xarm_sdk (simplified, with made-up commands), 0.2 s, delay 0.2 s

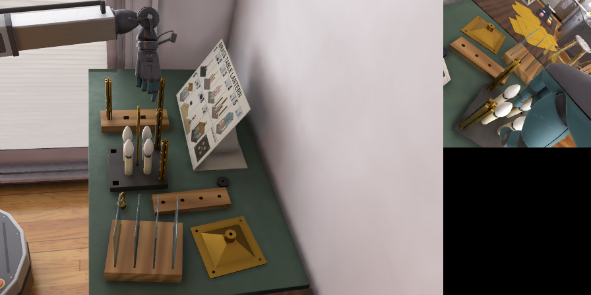R 782 -117 1032, -1 0 -100, -18 -98 0, 15, tips 15 23 122, 15 72 123, 7 35 82, -9 30 74, -18 31 66. Base. Camera 410 -1237 1906, 38 64 -67, 91 -39 15
arm.set_servo_cartesian([781.9, -117.1, 1031.6, 180.0, 0.3, -10.3])
arm.set_gripper_position(140)
arm.move_thumb(15.0, 23.0, 121.9)
arm.move_index(15.4, 72.0, 122.7)
arm.move_middle(6.7, 34.6, 82.3)
arm.move_ring(-8.5, 30.2, 74.4)
arm.move_little(-17.6, 31.5, 66.1)
base.move(0.0, 0.0, 0.0)

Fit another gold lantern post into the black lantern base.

arm.set_servo_cartesian([728.5, -32.3, 1051.4, 179.9, 0.4, -10.4])
arm.set_gripper_position(145)
arm.move_thumb(15.0, 22.8, 121.2)
arm.move_index(15.2, 72.2, 122.6)
arm.move_middle(5.7, 36.1, 86.1)
arm.move_ring(-8.5, 31.2, 77.4)
arm.move_little(-17.4, 32.7, 70.9)
base.move(0.0, 0.1, 0.0)
